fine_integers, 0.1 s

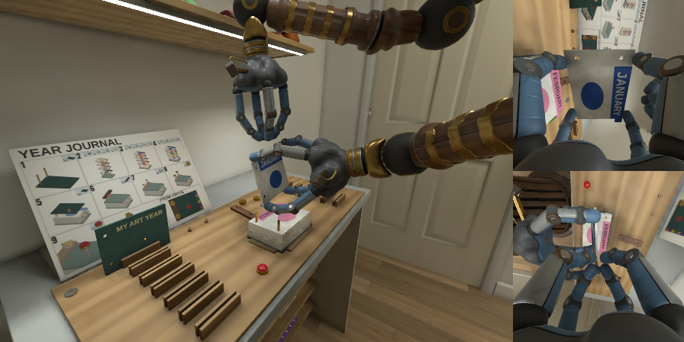R 596 21 1080, -14 -2 -99, 78 -62 -10, 15, tips 0 -19 178, 17 0 178, 1 16 178, -17 -1 178. L 558 32 980, 94 13 -30, 12 73 68, 146, tips 0 86 179, 81 -2 179, 2 -79 180, -87 2 179. Base. Camera 249 504 1168, 59 -75 -30, -79 -61 -1
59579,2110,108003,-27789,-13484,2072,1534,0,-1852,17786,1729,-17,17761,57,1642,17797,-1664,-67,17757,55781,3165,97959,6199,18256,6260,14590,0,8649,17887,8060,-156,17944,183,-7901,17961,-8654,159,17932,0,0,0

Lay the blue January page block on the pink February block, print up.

59680,-2511,108831,-28346,-12842,1332,3278,0,-2603,17882,2610,-12,17877,-22,2611,17916,-2664,-67,17857,55674,2667,97603,6809,19546,5810,13102,0,7879,17926,7144,568,17946,-421,-7044,17959,-7507,-343,18022,7,8,1
